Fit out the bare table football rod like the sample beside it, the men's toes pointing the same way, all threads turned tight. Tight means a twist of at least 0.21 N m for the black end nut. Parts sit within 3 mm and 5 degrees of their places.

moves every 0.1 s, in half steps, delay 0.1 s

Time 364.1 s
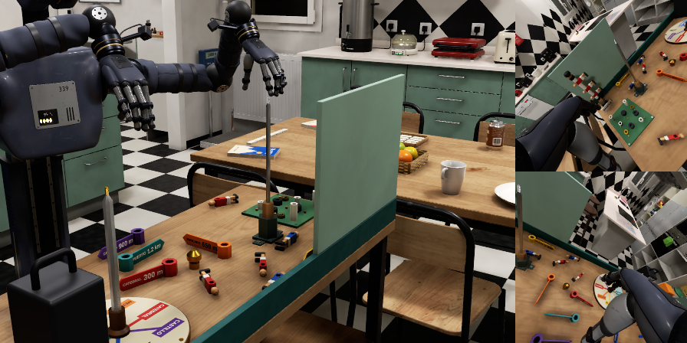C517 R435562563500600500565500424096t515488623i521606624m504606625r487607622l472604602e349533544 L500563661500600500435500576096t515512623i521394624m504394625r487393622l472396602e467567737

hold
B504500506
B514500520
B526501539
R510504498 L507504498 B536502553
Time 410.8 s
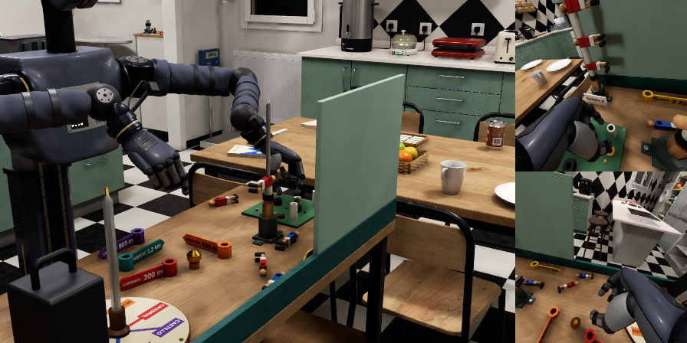C517 R458592540530591528570500428016t515525624i515569625m507543574r490540566l478539560e353552511 L519621618504592461401500489017t515475624i515430626m506457574r490460566l479461559e488568715

hold
R500498500 L505512494
L510526488
L514536483
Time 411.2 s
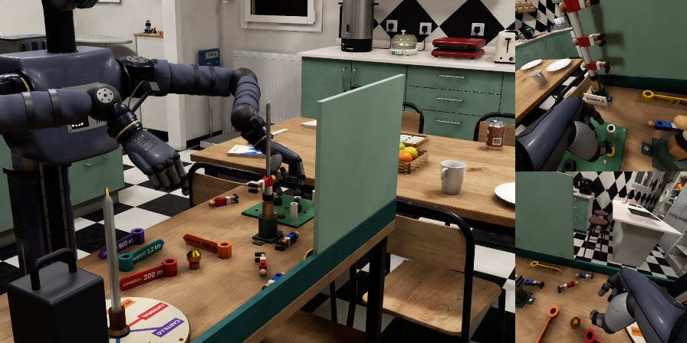C517 R459592540529591528570500428016t515525624i515569625m507543574r490540566l478539560e353552511 L519622618504592461401500489017t515475624i515430626m506457574r490460566l479461559e488569714

L514538483t500496500i500504500
L510534488t500495500i500505500
L504528495i500505500
L500514500t500496500i500505500
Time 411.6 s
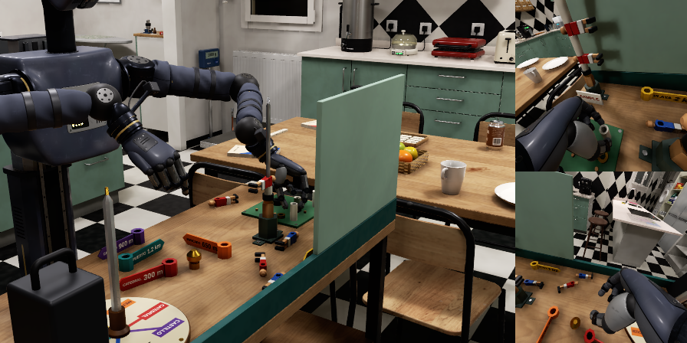C517 R459592540529591528570500428016t515525624i515569625m507543574r490540566l478539560e353552511 L522630615504592461401500489012t515472624i516433626m506457574r490460566l479461559e489572710

Lt500496500i500505500
Lt500496500i500506500
L500500500t500499499i500503499
L500498500t500493498i501508497m500500498r500500499l500500499
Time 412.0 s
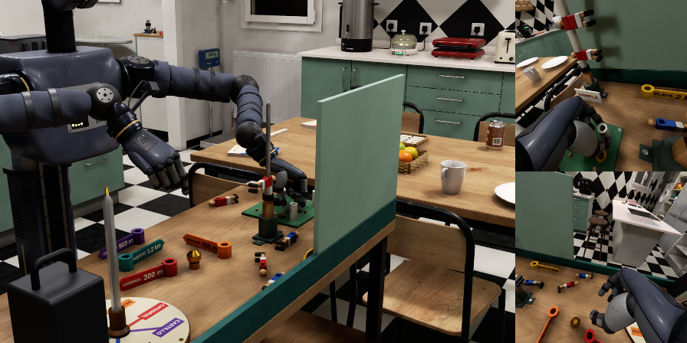C517 R459592540529591528570500428016t515525624i515569625m507543574r490540566l478539560e353552511 L522632615504592461401500489007t515469625i515438626m506457574r490460566l479461559e489573710

L500484500t501487496i502512496m500500497r500500497l500500497
L500464500t501485496i502513496m500500497
L495436496m500500497r500500497l501499497e504470501
L492414491m500500497r500500497
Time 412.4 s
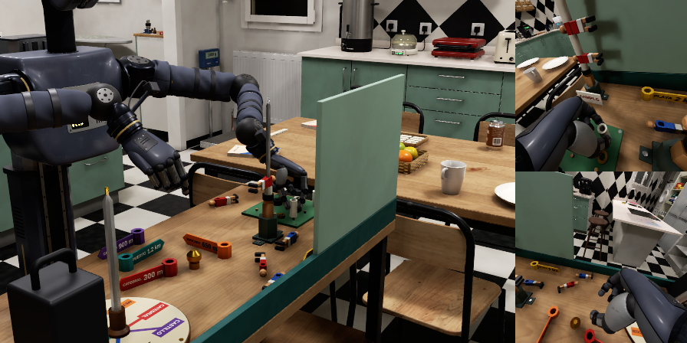C517 R459592540529591528570500428016t515525624i515569625m507543574r490540566l478539560e353552511 L522627615504592461401500489005t515468624i515440625m507457571r490460563l478460556e489570711

L490402487i502514495m500500497l501499498
L487400484m500500497r500500497l500500498
L487398481
L487400481m500500497r500499497l500500498e509458479
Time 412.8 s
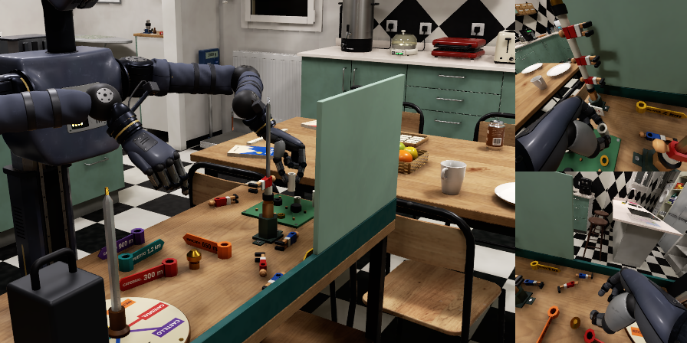C517 R459592540529591528570500428016t515525624i515569625m507543574r490540566l478539560e353552511 L520609612505592461401500489005t515468624i516440625m507456568r490460560l479459554e490565710

L487400481
L486398483m500500497r500499498l500499498
L486398483
L487400481
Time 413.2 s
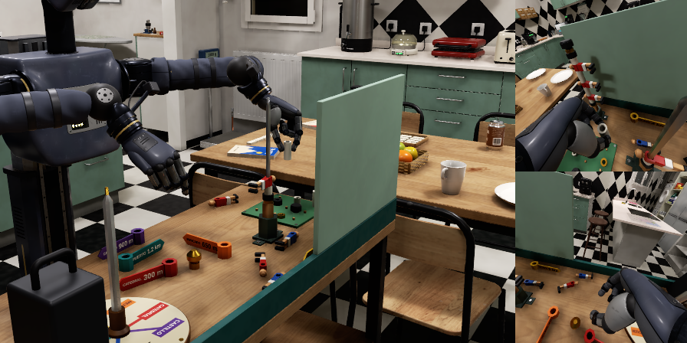C517 R459592540529591528570500428016t515525624i515569625m507543574r490540566l478539560e353552511 L517587608504592461401500489005t515468624i516440625m507456565r490459557l478459552e492556705

L485400480t501486495m500499499r500499499e504454467
L485400477e502450463
L483402473e500450456
L480404471t501486496r499498499e497448453
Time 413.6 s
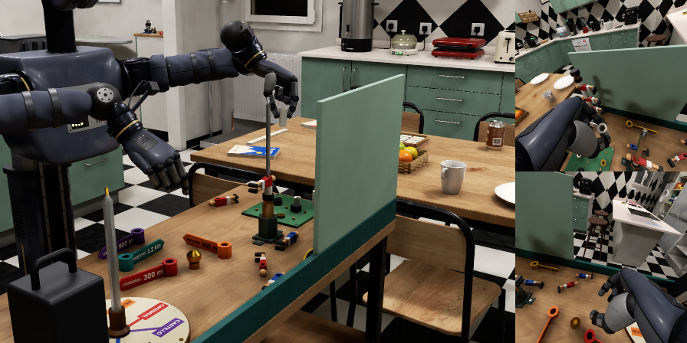C517 R459592540529591528570500428016t515525624i515569625m507543574r490540566l478539560e353552511 L514562603504592461401500489006t515468624i516440625m507455563r490458556l478459551e492544695

L478406467e494446448
L478414464e491450446
L480444465e491466454
L480478468e495482465
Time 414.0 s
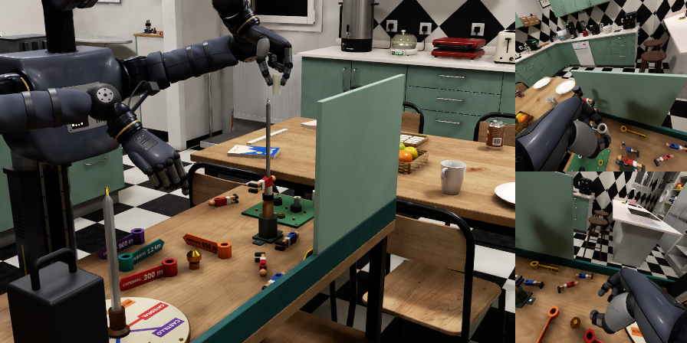C517 R459592540529591528570500428016t515525624i515569625m507543574r490540566l478539560e353552511 L510545597504592461401500489006t515468624i516440625m507455563r490457556l478459551e491535686

L483506473
L487520479
L492516488
hold
